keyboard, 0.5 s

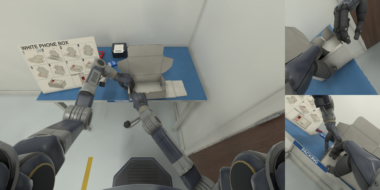R -53 592 373, -24 82 52, -28 -57 77, 25, tips 15 26 124, 24 67 125, 6 65 125, -10 40 66, -22 39 59. L -90 613 474, 21 98 -1, -98 21 3, 3, tips 16 -40 123, 22 -58 126, 3 -58 123, -12 -58 120, -27 -58 109. Base. Head 0 55. Camera 1445, 0 82 57, 100 0 0

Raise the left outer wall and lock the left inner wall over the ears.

R> a2 r10 s6 k1 e2 z2 middle 0 1 1 L> x3 little 0 -1 1
